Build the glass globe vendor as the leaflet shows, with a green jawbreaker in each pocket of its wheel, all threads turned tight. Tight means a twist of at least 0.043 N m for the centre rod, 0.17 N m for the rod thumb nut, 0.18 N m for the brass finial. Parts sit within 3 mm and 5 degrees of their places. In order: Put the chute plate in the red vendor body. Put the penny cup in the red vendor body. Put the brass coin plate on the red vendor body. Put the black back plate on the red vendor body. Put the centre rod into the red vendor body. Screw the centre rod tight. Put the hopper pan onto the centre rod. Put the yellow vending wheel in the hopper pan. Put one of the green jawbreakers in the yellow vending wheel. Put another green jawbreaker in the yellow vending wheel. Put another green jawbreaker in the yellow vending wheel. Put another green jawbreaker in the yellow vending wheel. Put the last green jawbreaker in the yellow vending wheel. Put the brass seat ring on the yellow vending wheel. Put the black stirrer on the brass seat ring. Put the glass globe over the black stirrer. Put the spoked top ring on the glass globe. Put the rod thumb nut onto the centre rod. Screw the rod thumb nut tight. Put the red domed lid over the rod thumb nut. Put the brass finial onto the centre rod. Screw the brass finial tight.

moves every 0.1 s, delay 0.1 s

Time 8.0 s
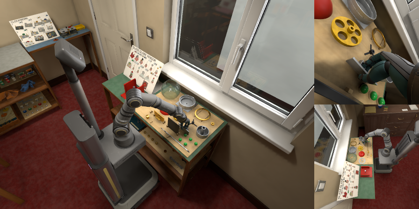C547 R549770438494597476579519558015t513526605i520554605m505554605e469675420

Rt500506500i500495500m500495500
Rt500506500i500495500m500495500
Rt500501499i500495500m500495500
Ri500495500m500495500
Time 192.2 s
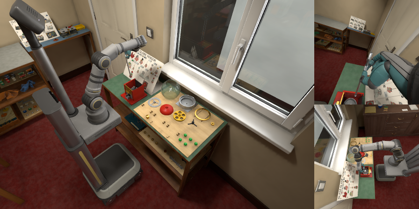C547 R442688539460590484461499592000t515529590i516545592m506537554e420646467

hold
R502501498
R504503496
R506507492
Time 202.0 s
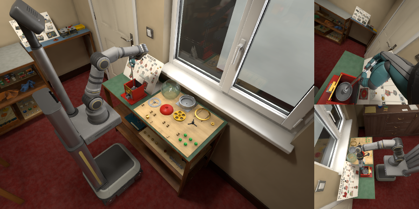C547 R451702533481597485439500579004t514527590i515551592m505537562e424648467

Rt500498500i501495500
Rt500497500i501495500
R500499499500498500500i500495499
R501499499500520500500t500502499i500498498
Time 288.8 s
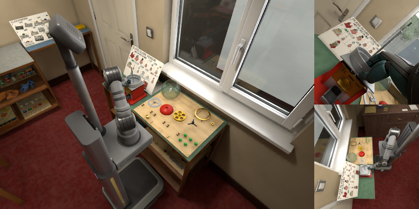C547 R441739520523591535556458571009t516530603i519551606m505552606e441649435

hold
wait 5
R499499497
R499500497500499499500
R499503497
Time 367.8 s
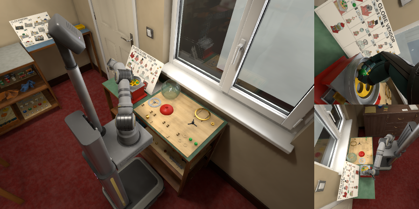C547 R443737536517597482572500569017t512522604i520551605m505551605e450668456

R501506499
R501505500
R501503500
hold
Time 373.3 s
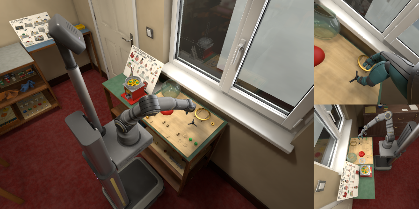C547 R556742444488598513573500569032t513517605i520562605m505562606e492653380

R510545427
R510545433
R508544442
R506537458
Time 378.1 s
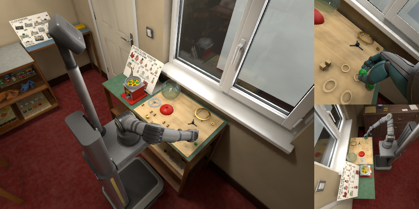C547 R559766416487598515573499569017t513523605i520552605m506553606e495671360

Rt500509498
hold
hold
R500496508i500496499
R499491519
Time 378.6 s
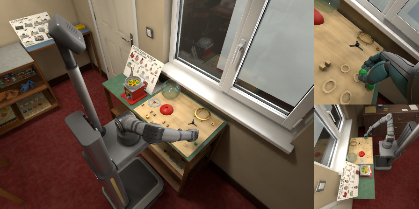C547 R559766417487598515573499569017t513523605i520552605m506553606e496671361

R498482537
R496475553499501500500
R494468566
R493463572499501499500
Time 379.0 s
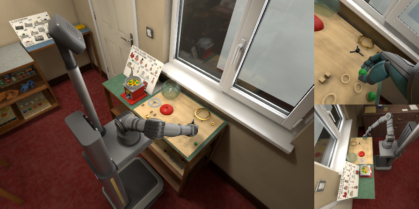C547 R559760428487598514573500568016t513523605i521551605m506553606e498664370

R490461575
R488460575499501499500
R483460576499501499500
R478461575499502498500
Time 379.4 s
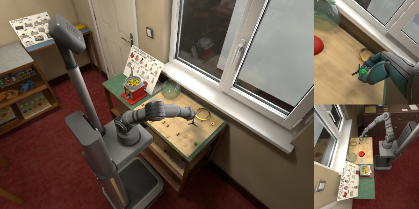C547 R555747454488598513574501568016t513523605i521551605m506553606e496653389

R471465574499502498500
R465471572498503498500
R457478569498503497500
R451484566498503497500e460488551
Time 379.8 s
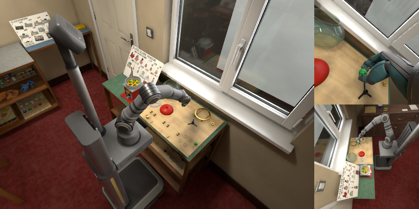C547 R545738477490599510576501565016t513523605i521551605m506553606e487646408

R445489560498504497500e458491544
R442493554497504497500e458495539
R437495549497504496500t501509498i499497499m499495498e457496534
R433494547497505496500e457498528
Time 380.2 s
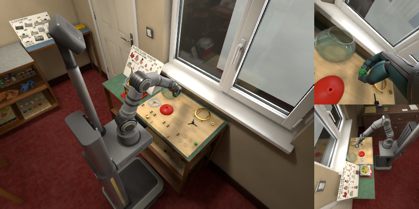C547 R530736493493599508578501563016t513523605i521551605m506553606e474644422

R428493544497505496500
R424490541497505497500
R422488537497504497500
R420488533497503497500
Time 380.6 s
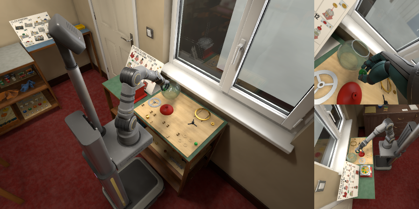C547 R508734507497600504581500559016t513523605i520552605m505553606e462643428

R419488529497503498500
R418488526
R418487525499502499500
R419487524499501499500
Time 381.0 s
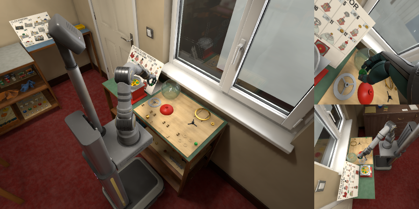C547 R482730516499600501583500556016t513523605i520552605m505553606e455645431

R425492522
R435500519
R453512513
R472524508
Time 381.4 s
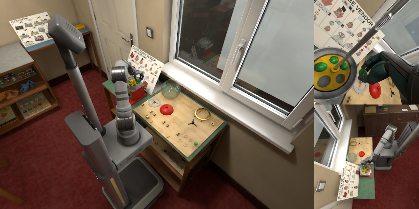C547 R457729524500600500583500555016t513523605i520552605m505553606e449648437

R487527504
R495523502
R499514500
hold
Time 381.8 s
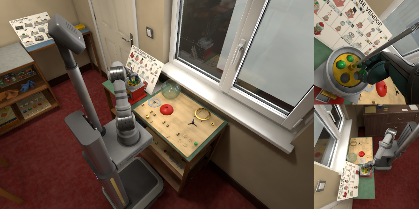C547 R454736525500600500583500555016t513523605i520552605m505553606e447651440

hold
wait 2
R501500500
R501500500500501500500
hold
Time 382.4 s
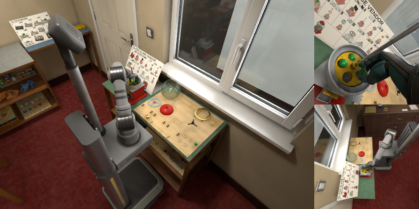C547 R454737525500600500583500555016t513523605i520552605m505553606e447651441

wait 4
R501499499
hold
R502499499
hold
hold
hold
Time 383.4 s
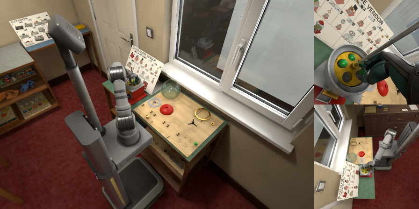C547 R454737525500600500584500555016t513523605i520552605m505553606e447651441

R501501499
R501502499t499509497
R501505498
R501507498
R501507498
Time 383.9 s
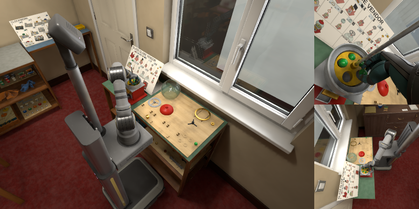C547 R454738525500600500584500555016t512524604i520551605m505553606e446652441

R501505499
R501503499
hold
hold
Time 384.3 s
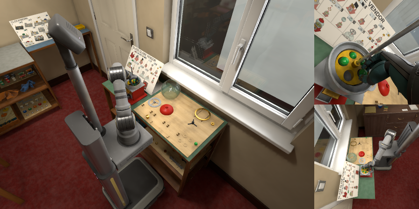C547 R454740525500600500584500555016t512524604i520551605m505553606e446652441

hold
Rt501507499i499498500m500496499
Rt500502500i500499500m500499500
Rt500499500i500501500m500501500
Rt500499500
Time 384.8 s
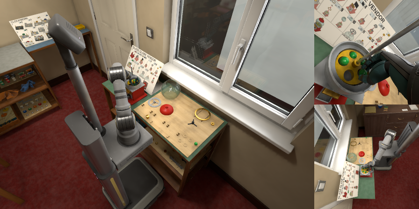C547 R454740524500600500584500555018t512522604i520552605m505554606e446652441

Rt500498500i500502500m500502500
Rt500498500i500503500m500502500
Rt500497500i500504500m500504500
Rt500498500i500505500m500504499
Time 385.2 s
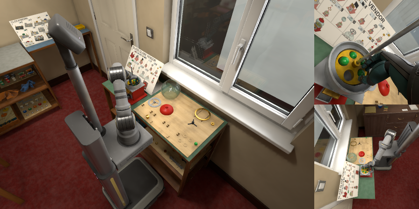C547 R454740524500600500584500555025t512520604i520556605m505558606e446652441

Rt501500500
Rt501500500
hold
hold
R501494500
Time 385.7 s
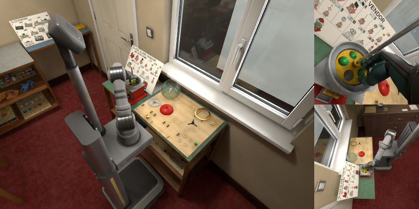C547 R454740524500600500584500555027t513519604i520559605m505560605e446652441

R502487500
R507478498m500499500
R515472496500499500500t500497500i500503500m500502500
R533475492500498500500
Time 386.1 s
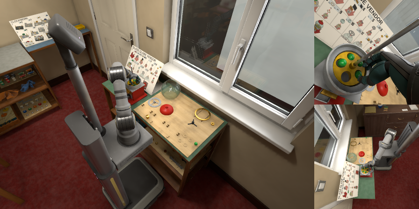C547 R455734524500600500584500555028t513519604i520560605m505560605e447650439

R553482488500496500500
R569492484500495500500
R579499481500494500500
R583504478500493500500
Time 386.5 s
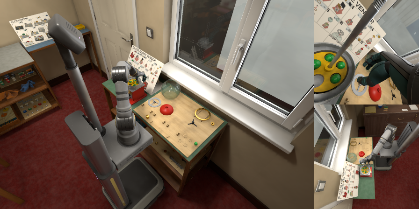C547 R474730520500600500581500559032t512517604i520562605m505562605e454646433

R585507474500492500500
R584508470500491500500
R582508466500491500500
R580508462500490500500
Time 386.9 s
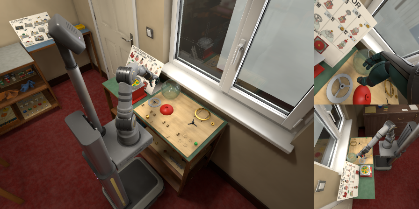C547 R500733511500600500575500566032t512517604i520562605m505562605e462644429

R578507458500490500500
R575507452500489500500
R571507447500489500500
R566507441500489499500e539502465
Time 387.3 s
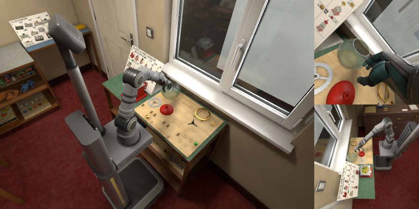C547 R523736497499600500566501575032t512517604i520562605m505562605e473644422

R561507437500490499500e537503460
R555507432500490499500e534505453
R549507427501491499500
R542509422501491500500
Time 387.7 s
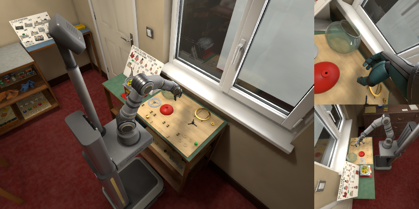C547 R541738477500600499558501582032t512517604i520562605m505562605e485645409

R536510419501492500500
R531513418500492500500
R527517417500493500500
R525521417500494500500
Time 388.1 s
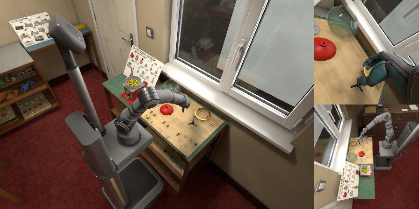C547 R551742451500600500550500586032t512517604i520562605m505562605e491649389

R525524418500496500500
R526528420500497500500
R527531422500497500500
R528534428
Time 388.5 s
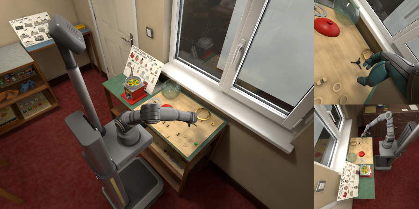C547 R559751426500600501547500589032t512517604i520562605m505562605e493658373

R528535436499498500500
R522532453
R515525470
R508516485
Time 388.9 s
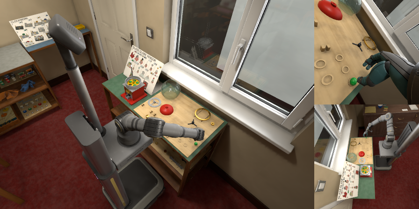C547 R567761409499600500545500589032t512517604i520562605m505562605e497669364

hold
R501503498
hold
hold
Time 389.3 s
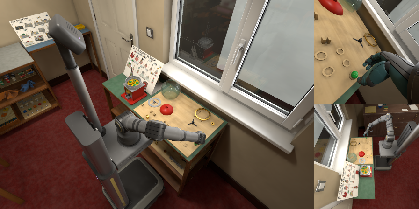C547 R568763407500600500545500589032t512517604i520562605m505562605e498670364

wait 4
R500500501
R500500502
hold
hold
hold
R500503501
R500508501
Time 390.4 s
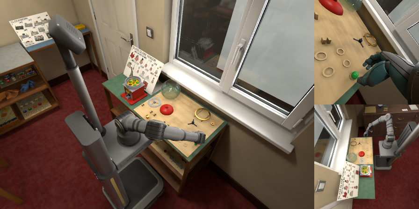C547 R567763407500600500545500589032t512517604i520562605m505562605e498670364

R499516501
R499522502
R499524502
R500521502
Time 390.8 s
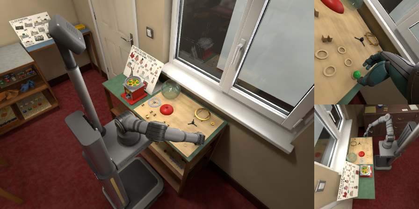C547 R567768408500600500545500589032t512517604i520562605m505562605e500674363

R500515501500500499500
hold
R500504500
hold
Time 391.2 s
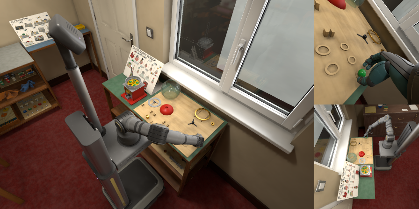C547 R567772408500600500545500589032t512517604i520562605m505562605e501676363

hold
Rt500503500i500497500m500497500
Rt500505500i500494500m500495500
Rt500505500m500495500
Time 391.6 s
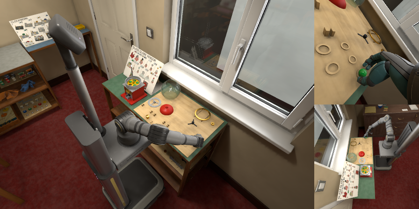C547 R567773408500600500545500589028t513519604i520559606m505559605e501676362

Rt500505500i500494500m500495500
Rt500504500i500494500m500495500
Rt500499500i500494500m500495500
Rm500495500
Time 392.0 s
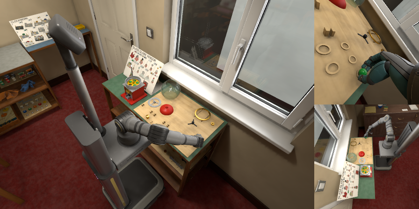C547 R567773408500600500545500589019t513521605i521553606m505554606e501676362

Rt500505499i499498499m500499499
Rt501511498i499498499m500499499
Rt501512498
Ri499496499m500497499
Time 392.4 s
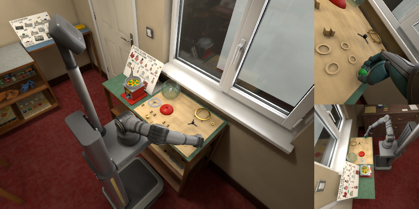C547 R567773408500600500545500589017t513523604i520553606m505553605e501676362

R500497500i499495498m500496498
R500494500
R500488500
R500483501
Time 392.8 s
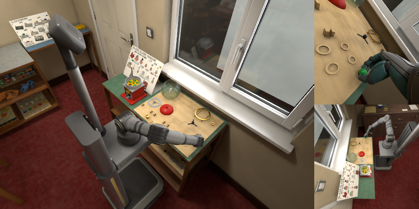C547 R567771408501600500545500589017t513523605i520552605m505553605e500675363

R500482501
R500484501
hold
hold
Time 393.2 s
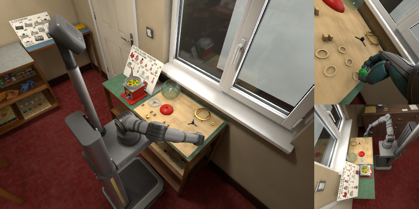C547 R567766408501600500545500589017t513523605i520552605m505553605e499672363

hold
hold
hold
R503493509
R506485520500499500500
